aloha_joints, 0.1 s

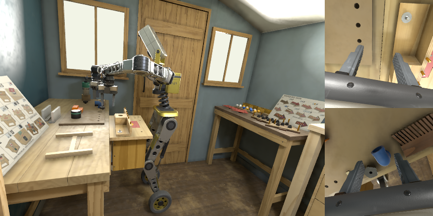R joints 94 18 -98 76 95 -85 73, 512 -68 983, 1 -1 -100, -27 -96 1, 56. L joints 107 45 -111 109 98 -78 -39, 423 187 989, 1 1 -100, -98 17 -1, 56. Torso joints 443. Base. Camera 414 1238 1251, -32 -91 -25, -95 30 10
[1.867, 0.792, -1.937, 1.901, 1.708, -1.364, -0.688, 0.51, 1.647, 0.318, -1.706, 1.328, 1.652, -1.485, 1.276, 0.51, 0.443, 0.000, 0.000, 0.000]

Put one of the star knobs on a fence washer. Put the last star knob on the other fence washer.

[1.857, 0.621, -1.920, 1.818, 1.737, -1.344, -0.588, 0.51, 1.642, 0.361, -1.699, 1.210, 1.650, -1.500, 1.118, 0.51, 0.442, 0.000, 0.000, 0.000]
